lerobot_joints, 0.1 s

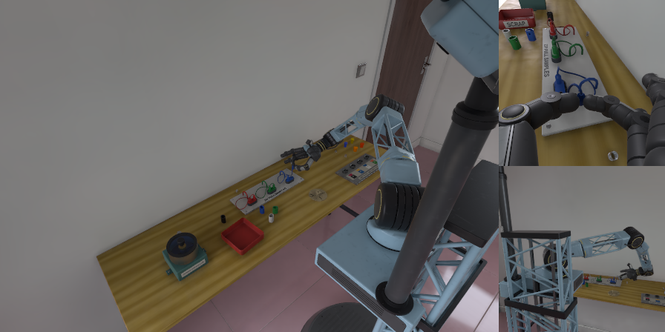R joints 53 77 26 68 32 73 -44, 754 -269 69, 23 87 -44, 97 -25 0, 4, tips 0 -15 158, 30 95 176, 0 12 161, -30 96 176. Torso joints 587. Base. Camera -171 717 1051, 65 -48 -59, -62 -79 -5
{"j1.pos": 53.2, "j2.pos": 77.0, "j3.pos": 26.1, "j4.pos": 67.9, "j5.pos": 31.6, "j6.pos": 73.0, "j7.pos": -44.0, "grip.pos": 3, "thumb_x.pos": 0.0, "thumb_y.pos": -15.3, "thumb_z.pos": 158.5, "index_x.pos": 30.3, "index_y.pos": 94.7, "index_z.pos": 176.2, "middle_x.pos": 0.0, "middle_y.pos": 11.9, "middle_z.pos": 160.6, "ring_x.pos": -30.3, "ring_y.pos": 96.4, "ring_z.pos": 176.0, "t1.pos": 586.7, "forward.pos": 0.0, "left.pos": 0.0, "turn_left.pos": 0.0}

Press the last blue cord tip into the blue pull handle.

{"j1.pos": 53.3, "j2.pos": 76.6, "j3.pos": 26.2, "j4.pos": 68.9, "j5.pos": 31.7, "j6.pos": 72.4, "j7.pos": -44.3, "grip.pos": 0, "thumb_x.pos": 0.0, "thumb_y.pos": -2.0, "thumb_z.pos": 150.0, "index_x.pos": 30.3, "index_y.pos": 94.6, "index_z.pos": 176.3, "middle_x.pos": 0.0, "middle_y.pos": -8.3, "middle_z.pos": 147.2, "ring_x.pos": -30.3, "ring_y.pos": 96.8, "ring_z.pos": 175.8, "t1.pos": 586.7, "forward.pos": 0.0, "left.pos": 0.0, "turn_left.pos": 0.0}
